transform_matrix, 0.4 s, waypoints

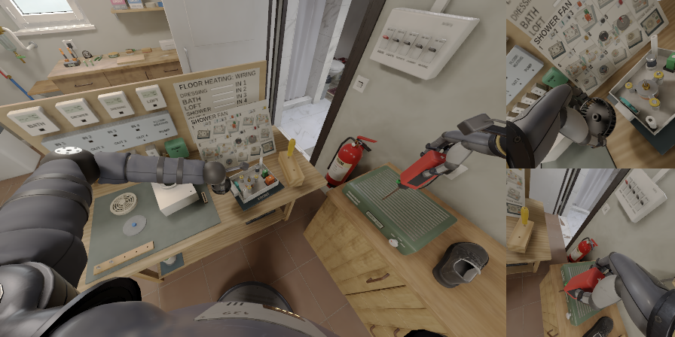R 469 -400 390, 0 0 -100, 99 -15 0, 35, tips 27 22 124, 20 73 126, 3 71 125, -13 63 121, -28 67 109. L 521 205 126, 0 0 -100, -89 -46 0, 56, tips 16 2 125, 15 -94 126, 6 -45 63, -11 -43 56, -22 -42 51. Base. Head 8 50. Camera 127 10 717, 64 9 -77, 14 -99 0
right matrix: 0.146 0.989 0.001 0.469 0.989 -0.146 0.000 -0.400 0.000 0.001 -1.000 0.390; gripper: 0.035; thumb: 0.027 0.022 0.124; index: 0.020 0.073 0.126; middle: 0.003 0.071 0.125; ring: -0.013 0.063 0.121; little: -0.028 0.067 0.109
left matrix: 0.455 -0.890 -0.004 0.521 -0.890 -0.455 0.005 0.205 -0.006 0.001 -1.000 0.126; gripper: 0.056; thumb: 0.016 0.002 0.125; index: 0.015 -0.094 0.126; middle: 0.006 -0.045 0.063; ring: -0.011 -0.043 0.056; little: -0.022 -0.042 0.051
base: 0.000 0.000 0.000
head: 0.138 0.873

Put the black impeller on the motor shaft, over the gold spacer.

right matrix: 0.146 0.989 0.001 0.468 0.989 -0.146 0.001 -0.400 0.001 0.001 -1.000 0.390; gripper: 0.020; thumb: 0.025 0.038 0.121; index: 0.020 0.061 0.124; middle: 0.003 0.068 0.124; ring: -0.012 0.062 0.120
left matrix: 0.267 -0.964 0.000 0.577 -0.964 -0.267 0.001 0.129 -0.001 0.000 -1.000 0.130; gripper: 0.040; thumb: 0.015 -0.007 0.126; index: 0.015 -0.086 0.126; ring: -0.011 -0.044 0.055
